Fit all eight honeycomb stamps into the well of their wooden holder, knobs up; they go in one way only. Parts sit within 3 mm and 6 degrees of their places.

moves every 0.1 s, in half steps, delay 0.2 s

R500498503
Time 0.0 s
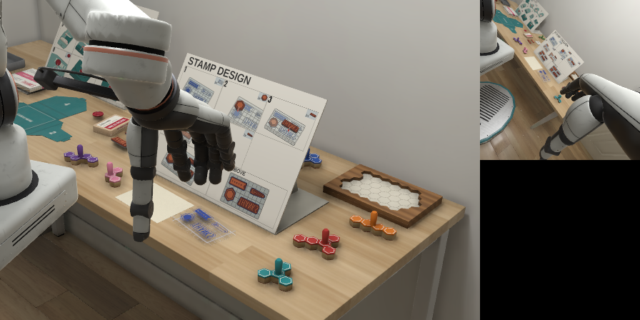C527 R480620455501600500533500594136t521485675i530648677m506649678r482650673l460647646e412534501

hold
Ri501500500m501500500r500485502l500497502
Ri503500500m502500500r501441491l502469509
Ri503500500m503500500r502417458l509424494
Rr503432425l510415454
Rr502471436l506448436
Rr501495468l501487452
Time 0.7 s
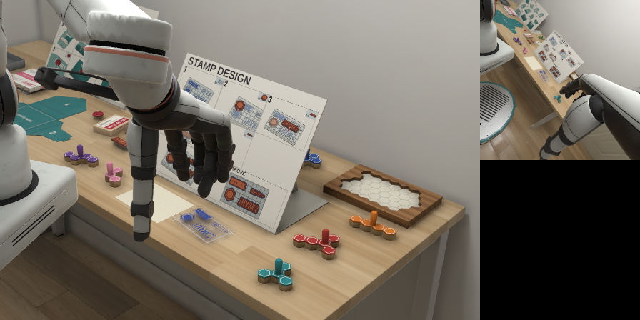C527 R480620455501600500533500594136t521485675i533648677m508649678r483586659l464606654e412534501

Rl500501483
Ri501498501r501500497l501502492
R501502507499502501500t500506501i501491501m500494500
R505506512499504501500t500511502i500486501m500488500
R510510520497508500500t500512501i500489500m500488500
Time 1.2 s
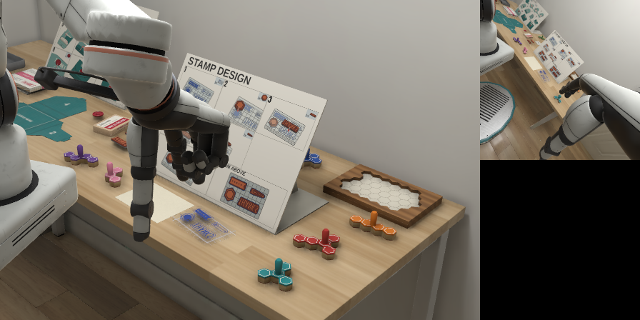C527 R480620455501600500533500594136t521484675i533648677m509649678r486557595l469555588e412534501

R516516526496510501500t500512500i500490500m500488500
R520520533494514503500t500510500i500489500m500488500
R524522535494516503500t500511500i500489500m500488500
R525524539494516500500t500511500i500490500m500488500
R525526539494516500500t500510500i500489500m500488500
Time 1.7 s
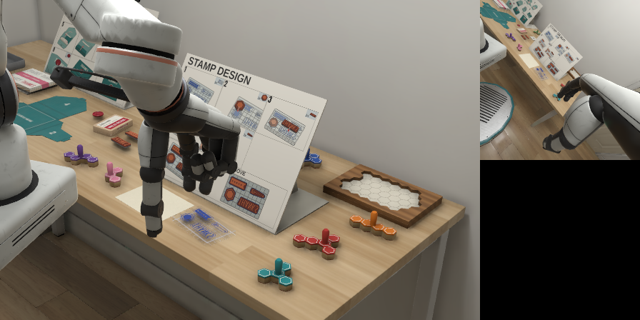C527 R484624460498600497541503591106t522502677i534628678m509631678r486557594l470556585e411533504

R525524539496518501500t500510500i500489500m500488500
R525526539496518501500t500510500i500489500m500488500
R525526539494518503500t500510500i500488500m500488500
R525524539494518503500t500510500i500487500m500488500
R527526538496516501500t500510500i500487500m500488500
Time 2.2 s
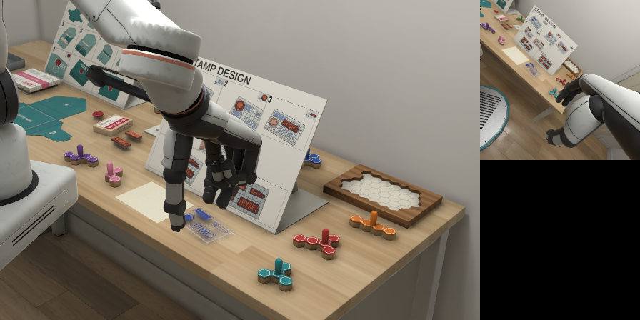C527 R491632469495600493555509583071t522518677i534610678m509611678r486557594l470556585e410531510

R525526539496516501500t500510500i500487500m500488500
R525526539496518501500t500511500i500493500m500488500
R525526536494518500500t500511500i500494500m500495500
R525526536496516501500t500511500m500496500
R524524538496516501500t500509497i499493498m500494498r500500498l500500498
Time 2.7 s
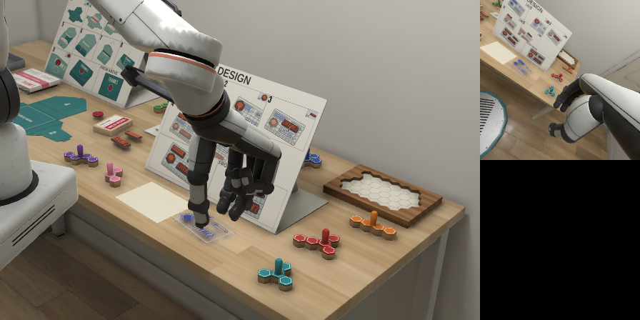C527 R498639479489599491568514572035t522534677i534590679m509591678r486557594l470556585e411530513

R525526539496518501500t500502500i500499500m500498500r499500500l500499500
R525526536496518501500t500504499i500498499m500498499l500499500
R525526536497516503500t501515497i499494498m500495498r500501498l500501498
R524528538497516503500t500500501i500502500m500502500r500500501l500501500
R524528538496518501500r500500501
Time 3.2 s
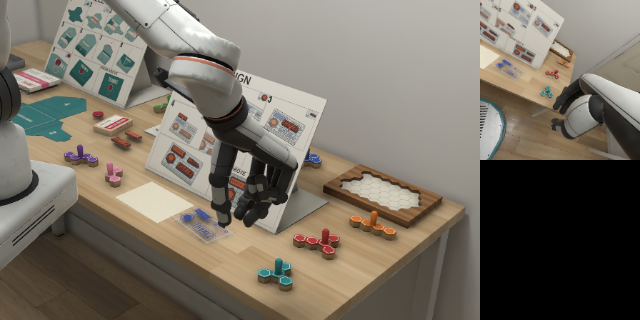C527 R505647488484598489578519559019t522545676i533585678m509586677r486557593l470555584e413531516

R525528536496518501500t499492502
R525528536497518503500m500501501
R527530538497518503500
R527530538497516503500
R525530536499516501500
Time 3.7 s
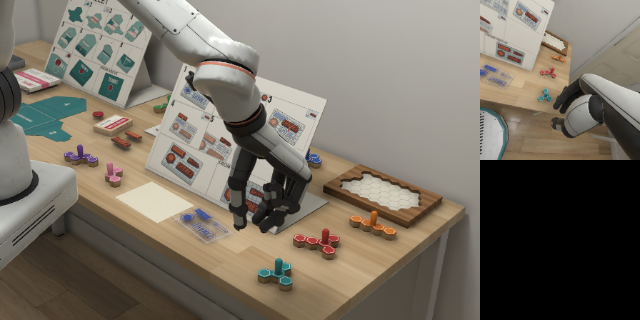C527 R512655498478597490586524545020t521546677i533587678m509587678r486557594l469556584e418532518

R524532538499518501500
R523530536497518503500
R521530535497516503500
R523532533497516503500
R520534531499514501500
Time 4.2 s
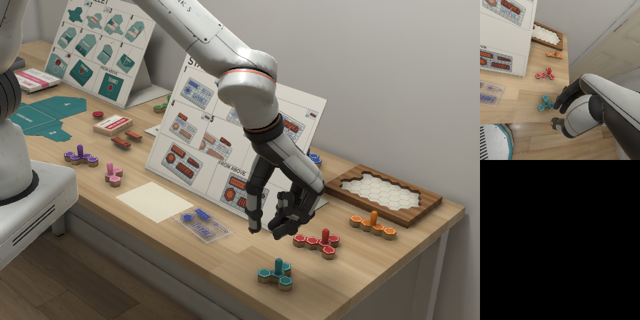C527 R519664508473596492591529530020t521546677i533587678m509587678r486557594l469556584e426535519

R515532522497512500500
R507528513
R502522509
R498516504501502499500
R497512503
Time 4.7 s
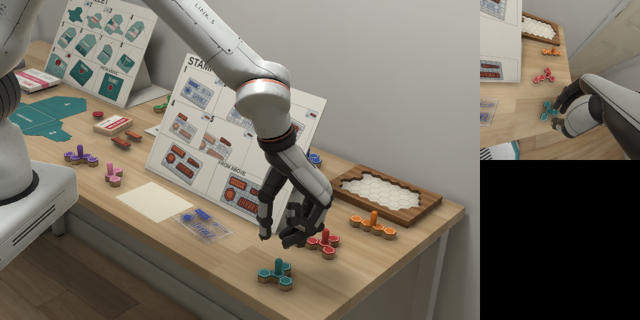C527 R524673514469595494593531518020t521546677i533587678m509587678r486557594l469556584e434538521

R497508500
R499504501
R499502501
hold
hold
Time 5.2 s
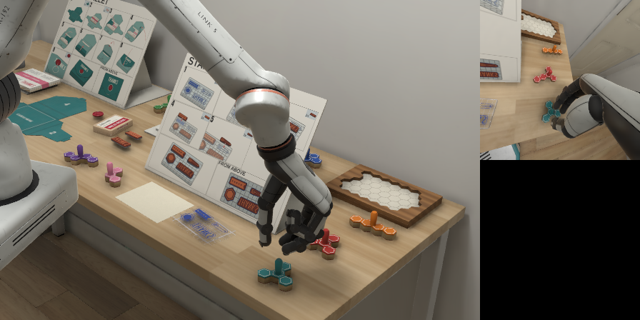C527 R524676515469595495593531518020t521546677i533587678m509587678r486557594l469556584e435540521

hold
hold
hold
R496496501
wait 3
R503514500
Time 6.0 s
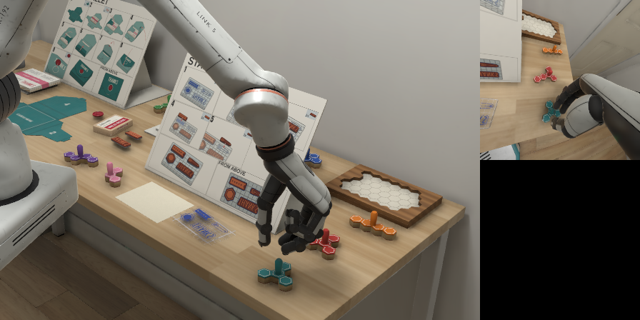C527 R524676515470595495593531518020t521546677i533587678m509587678r486557594l469556584e435539521

R507530502
R504542502
R501542501t500503500i500498500m500497500
R499534501499500499500t500505500i500496500m500495500
R499522501t500505500i500496500m500495500
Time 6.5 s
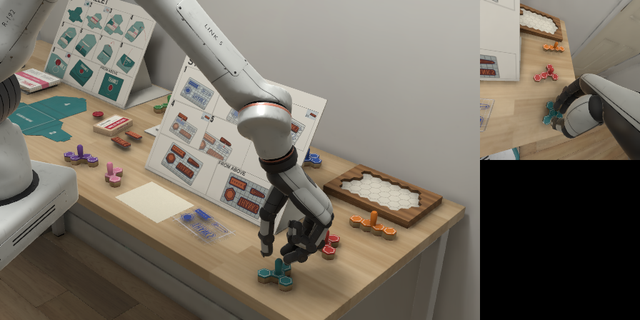C527 R525682515469595495593531518020t521546677i533587678m509587678r486557594l469556584e439542520

R497510500t500504500i500495500m500495500
R497500500t500504500i500495500m500495500
R499486501t500504500i500495500m500495500
R499474501t500502499i500499499m500499499
R499458501t500504499r500500497l501500497
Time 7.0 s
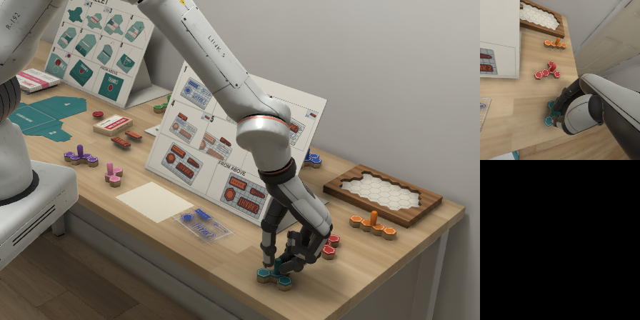C527 R525687515470595494593531518007t522552677i534581678m509579679r486557594l469556584e442544520

R497450500t500503498r500500496
R500452500i499499500r500500496l501501496
R500466500t500501499m500499499r500501496l500501497
R499482501i499497500l500501497
R499492501m500499500r500501497
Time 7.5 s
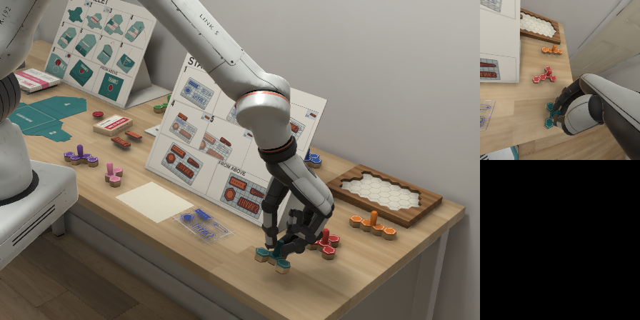C527 R525676515470595494594530518006t522554676i534582678m509580678r486557589l470557580e436540521

Ri500498499
Rt500502500
R499496501
R504486507502502496500
R512474516505504490500
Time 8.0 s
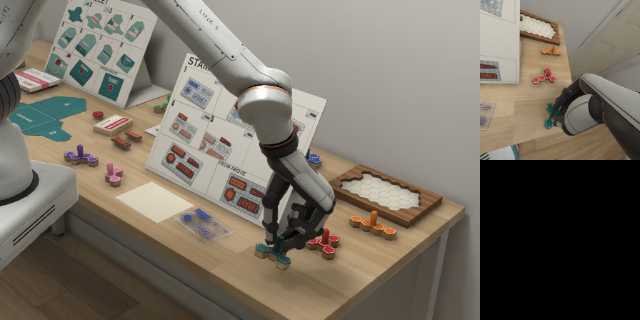C527 R525675515470595494593531518006t521553676i534581678m509579678r486558586l469557578e435539521

R522462526508508485500
R531458537512510481500
R539464548512512475500
R544474554512514472500
R544488557511516474500
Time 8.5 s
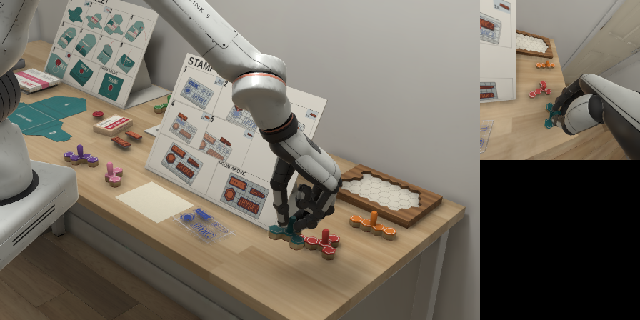C527 R532667522482598502598518513006t521553676i534581678m509579678r486558586l469557578e431537523

R543500553509516478500
R538506547506514480500
R532504541505514485500
R531500539502514487500
R532498538500512489500
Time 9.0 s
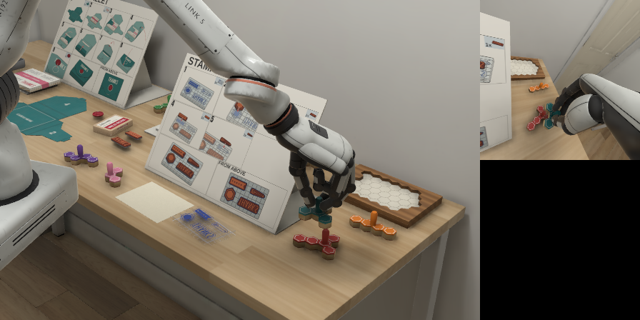C527 R545666536503599511600497500006t521553676i534581678m509579678r486558586l469557578e431537527

R532496538500512492500
R534494540502514493500
R535492541500514494500
R537490540497514497500
R537486540496514501500
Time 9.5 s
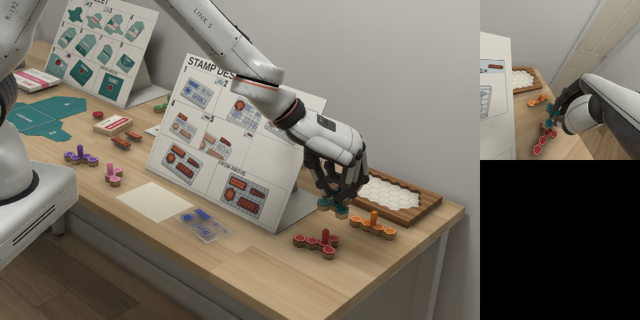C527 R554666546512599511599489488006t521553676i534581678m509579678r486558586l469557578e435539531

R542486543497516503500
R556484558497520506500
R564480566498522507500
R569476569497522508500
R571478574498520510500
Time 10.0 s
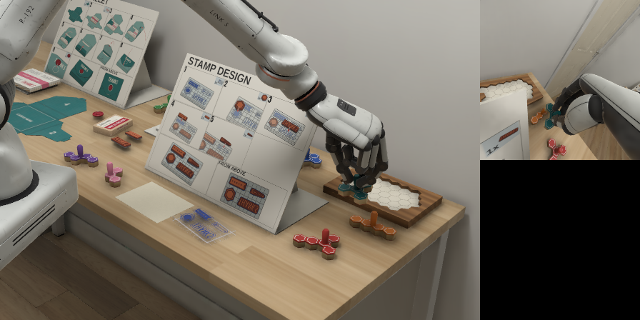C527 R566664558511599507596491473006t521553676i534581678m509579678r486558586l469557578e442544539

R563486580498520510500
R550496581498520510500
R535510588498520507500
R519528591498520504500
R506546571499514501500
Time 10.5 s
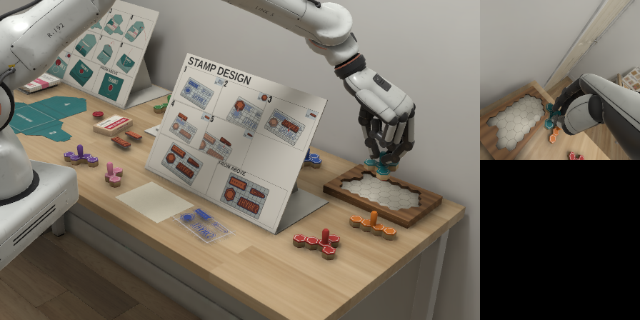C527 R582661579500600505589502454006t521553676i534581678m509579678r486558586l469557578e456561552

R498560540500508500500
R498558510
R497546500
R499528499
R499514499
